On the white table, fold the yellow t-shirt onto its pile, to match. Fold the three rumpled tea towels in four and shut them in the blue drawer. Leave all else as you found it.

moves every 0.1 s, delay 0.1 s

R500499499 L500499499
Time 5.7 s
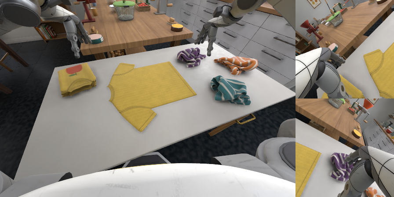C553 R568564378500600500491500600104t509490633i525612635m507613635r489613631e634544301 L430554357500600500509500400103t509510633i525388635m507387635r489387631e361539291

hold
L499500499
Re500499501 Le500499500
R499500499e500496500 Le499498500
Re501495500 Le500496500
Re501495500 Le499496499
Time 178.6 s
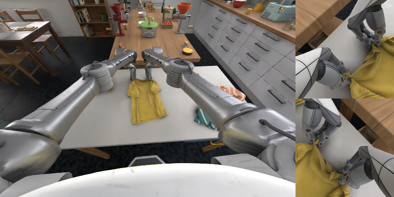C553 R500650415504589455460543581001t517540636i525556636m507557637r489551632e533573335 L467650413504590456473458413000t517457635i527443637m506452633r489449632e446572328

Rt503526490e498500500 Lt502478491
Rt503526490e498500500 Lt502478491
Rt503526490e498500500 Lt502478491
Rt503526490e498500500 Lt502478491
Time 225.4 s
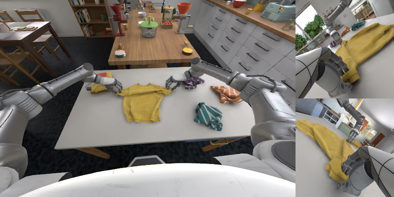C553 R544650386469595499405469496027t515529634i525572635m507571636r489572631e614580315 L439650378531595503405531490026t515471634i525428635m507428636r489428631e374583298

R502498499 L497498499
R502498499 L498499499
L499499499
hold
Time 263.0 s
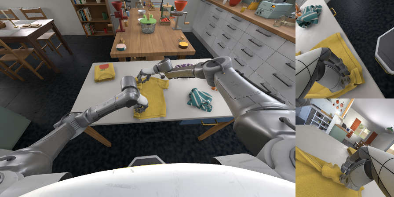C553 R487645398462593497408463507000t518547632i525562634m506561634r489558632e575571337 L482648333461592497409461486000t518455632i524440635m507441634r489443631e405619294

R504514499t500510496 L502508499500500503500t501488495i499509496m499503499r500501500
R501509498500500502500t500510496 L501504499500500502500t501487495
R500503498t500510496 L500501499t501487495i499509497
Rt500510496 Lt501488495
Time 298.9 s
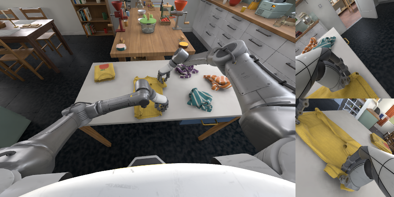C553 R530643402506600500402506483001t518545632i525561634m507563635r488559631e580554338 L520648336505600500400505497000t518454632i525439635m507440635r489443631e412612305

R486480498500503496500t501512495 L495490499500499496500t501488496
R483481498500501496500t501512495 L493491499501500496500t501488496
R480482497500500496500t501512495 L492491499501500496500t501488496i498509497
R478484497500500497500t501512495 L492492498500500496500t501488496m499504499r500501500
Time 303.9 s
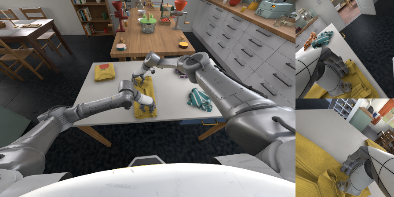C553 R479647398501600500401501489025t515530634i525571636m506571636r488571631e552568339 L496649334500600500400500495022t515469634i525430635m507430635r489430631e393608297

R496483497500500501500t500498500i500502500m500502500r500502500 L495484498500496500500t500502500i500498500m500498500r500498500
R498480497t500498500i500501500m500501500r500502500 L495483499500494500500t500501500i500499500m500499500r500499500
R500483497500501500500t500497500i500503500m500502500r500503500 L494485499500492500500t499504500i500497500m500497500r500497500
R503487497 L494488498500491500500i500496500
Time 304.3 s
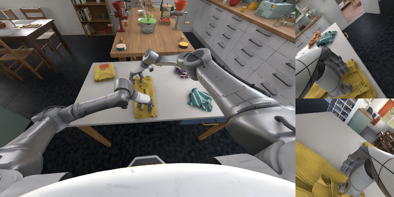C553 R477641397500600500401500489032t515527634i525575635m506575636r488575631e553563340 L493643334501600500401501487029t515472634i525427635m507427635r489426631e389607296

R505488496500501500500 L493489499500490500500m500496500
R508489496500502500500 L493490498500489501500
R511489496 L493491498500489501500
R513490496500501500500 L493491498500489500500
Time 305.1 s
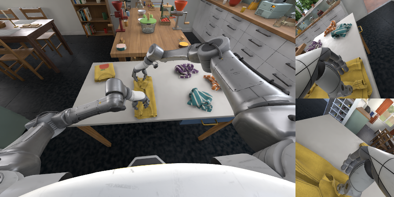C553 R485634395500600500400500493037t514524634i525578636m506577636r488578631e565555341 L487636333501600500409501459037t514476634i525423635m507422635r489422631e386610290

R522495496 L492496498500491501500
R519497496 L493497498501492501500
R515498497499501500500 L495498498501494500500
R509499497 L497499498500496500500
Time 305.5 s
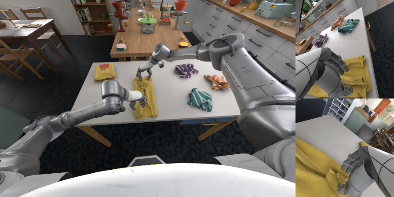C553 R494632394500600500400500495037t514524634i525578636m506577636r488578631e575551339 L483634333500600501416501445037t514476634i525423635m507422635r489422631e385612287

hold
hold
R500499499
hold
hold
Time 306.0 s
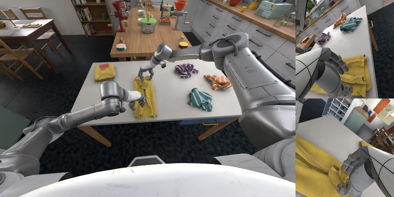C553 R496632393500600499400500496037t514524634i525578636m506577636r488578631e576551339 L483634332500600500418500443037t514476634i525423635m507422635r489422631e385612286

R500499500
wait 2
R500500499t500501500i500499500m500499500r501499500
R501502500501499501500t501504500i500496500m500496500r501496500
R501506502501499503500t501507500i500492500m500492500r500493500
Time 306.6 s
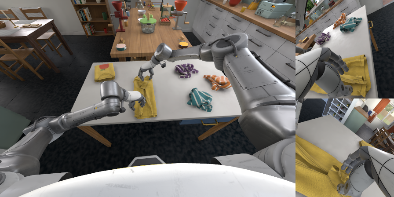C553 R496632394500600499400500496037t514524634i525578636m506577636r488578631e575552339 L483634332500600500418500443037t514476634i525423635m507422635r489422631e385612286

R502510503500499504500t502510500i500490500m500490500r500490500
R503512503500499505500t502510501i500489500m500489500r500489500
R503513503500498506500t501509501i500494500m500494500r500495500
R503514502500498506500t500503500i500494500m500495500r500495500
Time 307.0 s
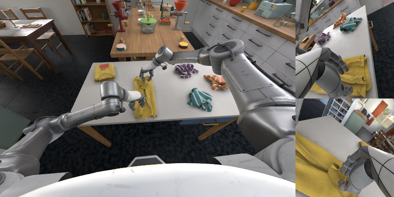C553 R496636395495600500400495494017t516534634i525567636m506567636r489568632e576558339 L483634332500600500418500443037t514476634i525423635m507422635r489422631e385612286

R501514502500499504500t500501499i500499499m500499499r500497500
R501514501500500502500t500501500i500498500m500498500
R501515500t500502500i500499500
R500514500
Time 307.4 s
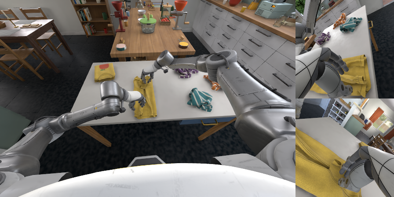C553 R496642397488599499401488492009t516538634i525563635m506562635r489563632e575566338 L483634332500600500418500443037t514476634i525423635m507422635r489422631e385612286

R500513499
R500511499
R501508499
R500506498
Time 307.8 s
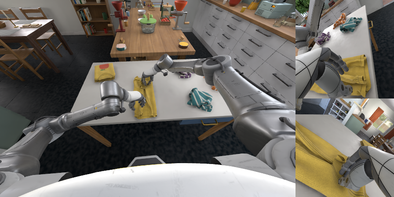C553 R496649397488599499401488493006t517539635i525562636m506561636r489563632e573571337 L483634332500600500418500443037t514476634i525423635m507422635r489422631e385612286

hold
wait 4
Rt500499500
R500500499
hold
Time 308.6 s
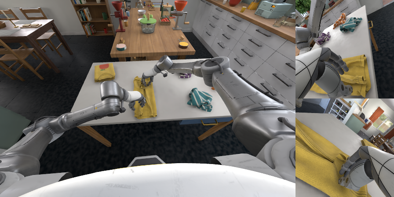C553 R496650397488599499401488493006t517539634i525562636m506561636r489563631e573572337 L483634332500600500418500443037t514476634i525423635m507422635r489422631e385612286

R499500498t499496500i500503500m500503500r500503500
R497500498t499494500i500505500m500505500r500504500
R496499498t499495500i500503500m500503500r500503500
R495499499t499493500i500505500m500505500r500504500
R495499499t499496500i500502500m500503500
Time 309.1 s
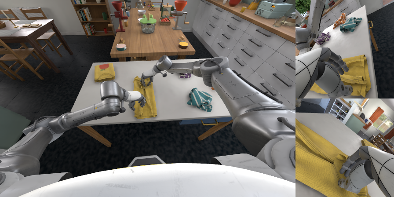C553 R495650397488599499401488493014t516535634i525565635m506565636r489566631e572572337 L483634332500600500418500443037t514476634i525423635m507422635r489422631e385612286

R495499498t499493500i500505500m500506500r500505500
R495499498t499496500i500502500m500502500r500503500
R495500498t499494500i500505500m500505500r500505500
R495500498t500497500i500503500m500503500r500503500
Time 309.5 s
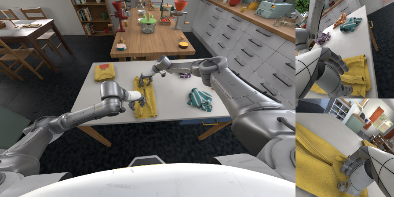C553 R493650397489599499401489493026t515528634i525570635m506570636r489571631e570572338 L483634332500600500418500443037t514476634i525423635m507422635r489422631e385612286

R494499498t499494500i500506500m500506500r500505500
R494499498t500497500i500503500m500503500r500503500
R495499498t499495500i500506500m500505500r500505500
R495499498t500498500i500503500m500503500r500503500
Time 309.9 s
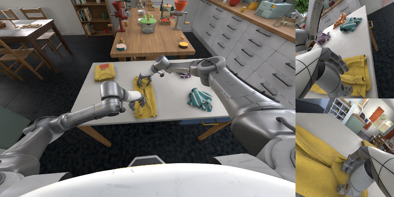C553 R491650397489599499401489493038t514522634i525575635m506576636r489576631e568572338 L483634332500600500418500443037t514476634i525423635m507422635r489422631e385612286

R495499498t499496500i500506500m500505500r500506500
R495499499t500499500i500503500r500503500
R495499499t499496499i500505500m500505500r500506500
R496499498t499493499i500507500m500507500r500507500
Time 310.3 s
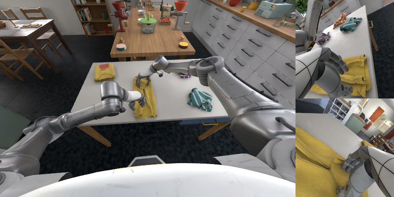C553 R489650397489599499401489493047t513518634i525581635m507580636r489581632e567572338 L483634332500600500418500443037t514476634i525423635m507422635r489422631e385612286

R498500498t498490499i500510500m500510500r500510500
Rt498487499i500511500m500511500r500511500
Rt498485499i500510500m500511500r500510500
Rt498487499i500507500
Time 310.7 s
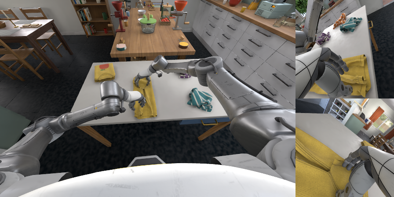C553 R487650396489599499401489493070t512507633i525593636m507593636r489593632e566572338 L483634332500600500418500443037t514476634i525423635m507422635r489422631e385612286

hold
Rt499495500
Rt500506502i500497500m500498500r500498500
R501498499t501515502i500493500m500496499r500494500
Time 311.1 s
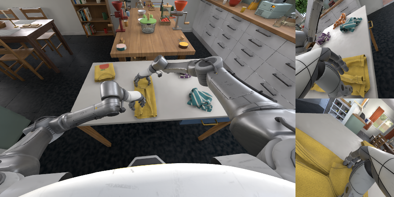C553 R487650396489599499401489493083t510498633i525598636m507597636r489598632e566572338 L483634332500600500418500443037t514476634i525423635m507422635r489422631e385612286

R501488499500501499500t501522501i499490500m500494499 L500499499500498500500
R500478498500502497500t501521500i499491500m500495500r500496500 L499499499500495500500t500501500i500499500m500499500r500499500
R501473497500506496500t500516498i499490499m500493500r500495500 L499499499500492500500
R503475494500510496500t500514497i500488498m500489499r500492500 L499500499500491500500i500499500r500499500
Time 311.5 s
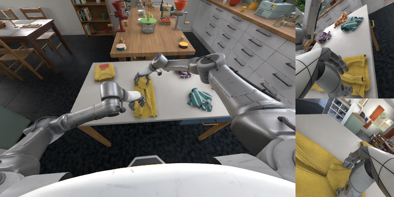C553 R487645396491600499401491494056t513518635i524588636m507592635r489592632e568567339 L482634332500600500420500441038t514476634i525423635m507422635r489422631e385613286

R508480489500513497500t499497500i501500500m500499500r500499500 L500500499500491500500
R508489491500509498500t499496501i501500501m500500501r500499500
R504496495t499495501i501499501m500498501r500497500 L501499499500498501500
Ri500496500r500495500
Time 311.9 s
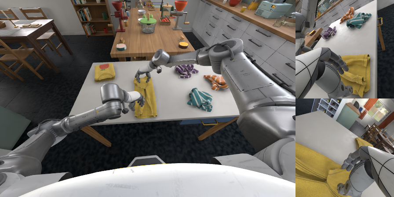C553 R490637394496600501401496510046t514522634i525582635m507587635r489588632e575555340 L482635333500600500427500432039t514477634i525422635m507421635r489421631e387616285

Rm500495500r500495500
R500499499t500501500m500499500r500495500
Rt500499500m500499500r500499500
R504497493500503500500r500497500 L500499499500499500500
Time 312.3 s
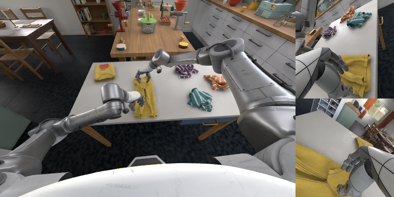C553 R490637393496600500401496509041t514523634i525579635m507582635r489581632e575555339 L482634332500600500427500431039t514477634i525422635m507421635r489421631e387616285

R509495487500506500500t500506499i500496499m500497499 L500499499500497500500
R515491480500510499500t501514498i499492499m500495499 L500499499500494500500
R519489472500514498500t500499500i500501500m500499500 L500499498500493500500
R520489469500516499500t499495501m500500501 L499499498501492500500
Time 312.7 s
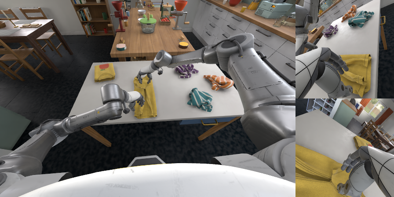C553 R494635387497600501402497521029t515531633i524573634m506578635r489579632e584545337 L482634332500600500432500427039t514477634i525422635m507421635r489421631e389617284

R518491468499516499500 L499499498501492500500
R514493468499515498500 L499500499500492500500
R511495469499515498500 L499500499500492500500
R509497468499516499500 L498500499500491500500
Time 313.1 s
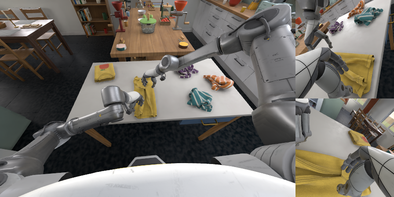C553 R501632374499600501410498543040t514523634i525578635m506579636r489579632e585526334 L481634333500600500441500419039t514477634i525422635m507421635r489421631e391620283

R507499467499516499500 L499499499500491500500
R506499467499515499500e472468497 L499499499500492501500
R505500468500515499500e479478497 L500500499500492501500
R505501468500516499500e489491499 L500500499500492500500
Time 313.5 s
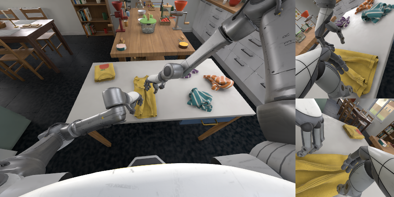C553 R505632361499600500423499564040t514523634i525579635m506579636r489579632e576512332 L481634333500600500451500413039t514477634i525422635m507421635r489421631e395623283

R506503467500516499500e495499501 L500500499500492500500
R506503467500516499500e498506503 L500500499501492500500
R504504467500516500500e501513505 L500501499501492501500
R503505469500515500500e501519506 L499501499500492501500
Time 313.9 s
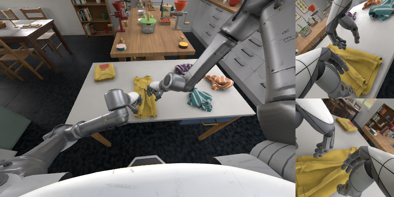C553 R507633347500600500441500580040t514523634i525579635m506579636r489579632e575513333 L481635332501600500462500407039t514477634i525422635m507421635r489421631e398625282

R502506471500513499500e502522508 L500501499500493500500
R501505477500510499500e502522507 L500500499500494500500
R501503482500508500500e501519505 L500500499500496500500
R500502489500505500500e500512503
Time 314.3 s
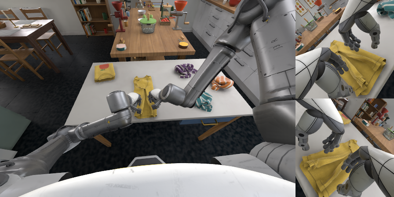C553 R508635337500600500455500589040t514523634i525579635m506579636r489579632e576520335 L480635332500600500471500404039t514477634i525422635m507421635r489421631e400627282

R500501495e500504502 L500499499500499500500
hold
hold
hold
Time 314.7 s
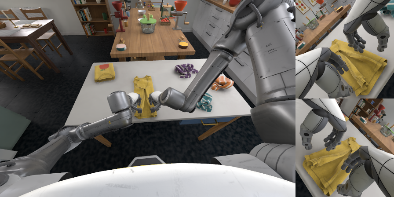C553 R508636335500600500459500591040t514523634i525579635m506579636r489579632e576523336 L480636333500600500473500404039t514477634i525422635m507421635r489421631e400627281

hold
hold
R499500499 L499499499
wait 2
R500499499
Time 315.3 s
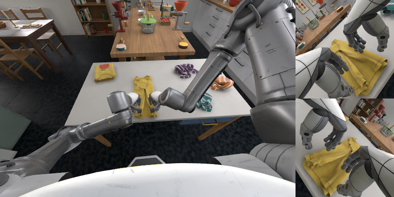C553 R508636335500600500459500591040t514523634i525579635m506579636r489579632e576523336 L480636332500600500473500404039t514477634i525422635m507421635r489421631e400627281

hold
R500500499500501501500 L501500500
R499502499500502503500e508512500 L503503500500498498500
R498506500500504505500e515523501 L505507500500495495500
R498511500499507508500e524534501 L505511500500493492500
R498514499499508509500e527544499 L505514500501492491500
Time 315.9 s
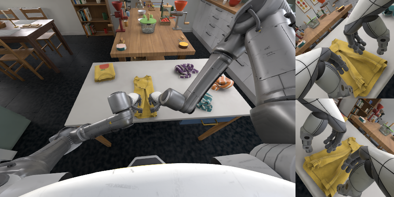C553 R507637335495600500463498593040t514523634i525579635m506579636r489579632e582531337 L482638333505600500478501402039t514477634i525422635m507421635r489421631e402630278

R499516499499507508500e526544497 L503517500501493493500
R500517500500505506500e524543495 L501518499500495495500
R500518499e518539495 L500518499500498497500e499503490
R500517499e513533495 L499517499e496503489
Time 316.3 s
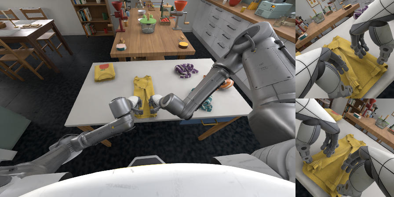C553 R506645335485599499472497596040t514523634i525579635m506579636r489579632e591549335 L483645333515599501487503401039t514477634i525422635m507421635r489421631e401634270

R499514499500500501500e510526495 L499514499
R499509499e507517496 L499509499
R500505499 L500505499
L500501499
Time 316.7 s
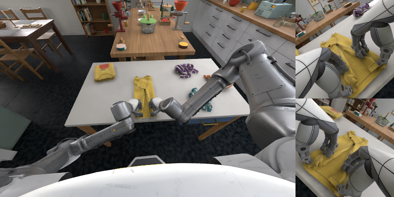C553 R506650335484599499472497596040t514523634i525579635m506579636r489579632e593556334 L483650333515599501487503401039t514477634i525422635m507421635r489421631e400635268

hold
Ri500500501
hold
Rm500500499
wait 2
R500500499 L500500499
R500501499m500500501 L500502499
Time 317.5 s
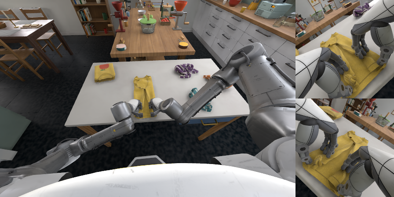C553 R506650335484599499472496596040t514523634i525579636m506579635r489579632e594557334 L483651333515599501487503401039t514477634i525422635m507421635r489421631e400635267

R499502499i500500499 L501503499
R499503499 L501503499
R499503499
Rt500501500m500499500r500499500 Lt500499500i500501500m500501500r500501500
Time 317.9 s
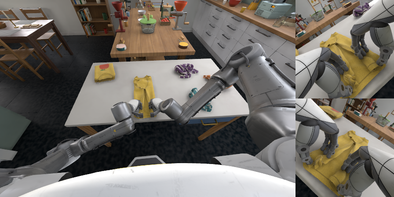C553 R506651335484599499472496596040t514523634i525578635m506579635r489579632e594558334 L483651333515599501487503401039t514477634i525422635m507421635r489421631e400635267

R500502500r500497500 L500503500t500498500r500504500
R500502501t501509499i500496500m500497500r500495500 L500503501t501490498i499505499m500503499r500506500
R500502502t501516497i499492499m500495499 L500502502t501482496i499509498m500505499
R500502502t502520495i499490498m500494498r500497500 L500503502t502479495i499510498m500505499
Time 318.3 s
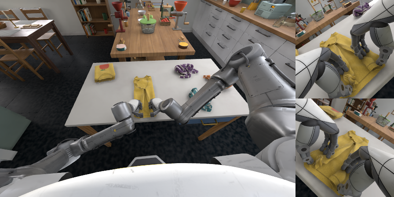C553 R506651336484599499472496596034t515527634i525577635m506577635r489575632e594558334 L483652334515599501486503401032t515473633i524425635m507423635r489426631e401635267

R500502502t501516496i499491498m500494499r500497500 L500502502t501485496i500508498m500505499r500502500
Rt500510497i500493498m500495499r500496500 L500501501t500491498i500506499m499505500r500503500
R500501500t499506499i500495499m500495500 L500502501t499495499i500505499m499505500r500503500
R500502501t499505499i500496500m500495500r500497500 L500502501t499495499i499505499r500503500
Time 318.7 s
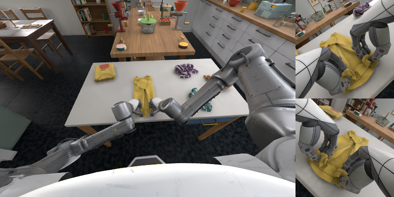C553 R506652336484599499472496596009t518544630i524567633m507571633r489571631e594558334 L483652335515599501486503401010t518457630i524433633m506428634r489429631e401635267

R500502501t499505499i500496500r500497500 L499502501t499494498i499506499m500504500r500503500
R500502501t499506498i500495499m500495499r500497500 L499503501t499493498m500504500r500503500
R500502502t499507498i500494499m500495500r500497500 L499503502t500493498i500506499m500504500r500503500
R500503502t500507498r500497500 Lt500492498r500503500
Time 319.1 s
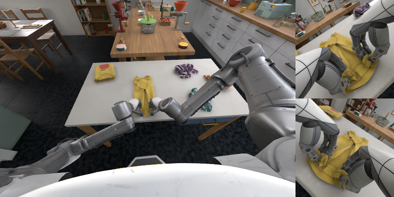C553 R506652338484599499472496596006t518544631i524565634m507567633r489567631e593558334 L483652336515599502486504401007t518457631i524435634m506432633r489433631e401635268

Rt500508498 L499503501t500492497i500506498m500503500
R501503501t500509497i499494498m500496499r500498500 L499503502t500491497i499507498m500503500r500502500
R501503502t500510497r500498500 L499503502t500491497m500503500
R500503503t500510497i499493498m499496499 L499504502t500491497m500503500
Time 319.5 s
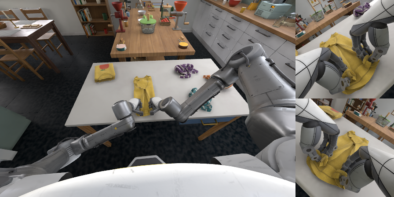C553 R505652339484599499472496596005t518544631i524564634m507565634r489564631e594558334 L483652337515599501486504401005t518457631i524436634m506435633r489436631e401634269

Rt500510497 Lt500490497i500508498r500501500
Rt500510497m500496500r500499500 L499503501t500490497r500501500
Rt500510496 Lt500489497m500502500
Rt500511496i499492497m500496499r500499500 Lt500489496m500503500r500502500
Rt500511496m500496499r500499500 Lt500488496i498508498
Rt500511496 Lt500488495i498509497
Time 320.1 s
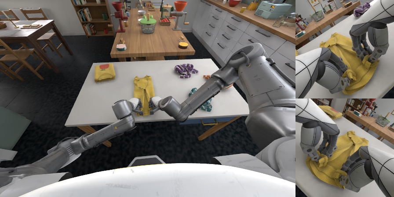C553 R505652339484599499472496596004t518544632i524564634m506564634r489562631e593558334 L483652337515599501486503401004t518457632i524436635m507436634r489438631e401634269

Rt500511496 Lt501488495m500503499
R501503500t500511496 Lt501487496r500502500
R501499500t500511496 L499499500t501487496
R501493501499500499500t500511496 L498492501499500500500t501487496
R500485503498500499500t500511496i499492498 L498484503498500500500t501487495i499510497m500504499
R500478504497500500500t500511496r500499500e502475501 L498478504498500500500t501487495
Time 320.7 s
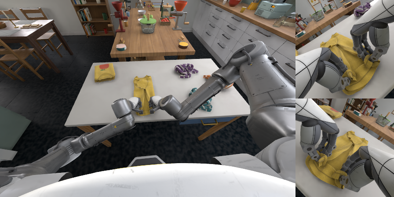C553 R506650339485599498472497596003t518545632i524564634m507564634r489562631e594556333 L483650337515599500486502401003t518456632i524436635m507436634r489439631e401634269

R500475506t500511496m500495499 L498475505498499500500t501487495r500501500
R500475508498501500500t500512495i499491497r500499500 L498476506498499500500t501487495m499505499
R499477509497500499500t500512495 L499476509498500499500t501486495r500501500
R499479510497500499500t501512495i499491497m499495498r500499500 L499478511497500500500t501486495i499511497
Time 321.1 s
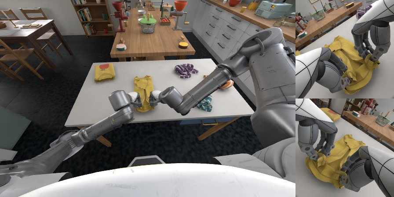C553 R506639343485599494472502596003t518544632i524564635m507563635r489561631e595543333 L482639341516599497487499401003t518456633i524436635m506437635r489440631e403630278

R499480513t501512495e499474498 L498479513t501486494i499511496r500501500
R499480515498500500500t501513495 L498480515498500500500t501485494m500505498r500502500
R498481516498500500500t501513495m500495498 L498482516t501485494i499511496
R498484515498500500500t501513495i499491497 L499484515498500500500t501485494e501486518
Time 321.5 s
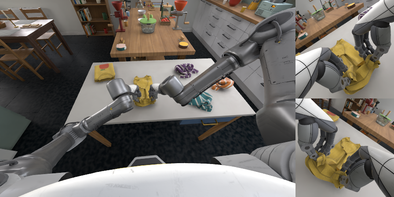C553 R505631348485598491473505596003t518544632i524564635m506563635r489560631e595534332 L482631346516598494487496401003t517457633i524437635m506437635r489441631e404627285

R498487513t501513495r500499500 L499488513t501485494
R499490510t501513495 L499491510499500500500t501485494
R499495505t501513495 L499495505t501485494
R500498501500500500500t501513495 Lt501485494
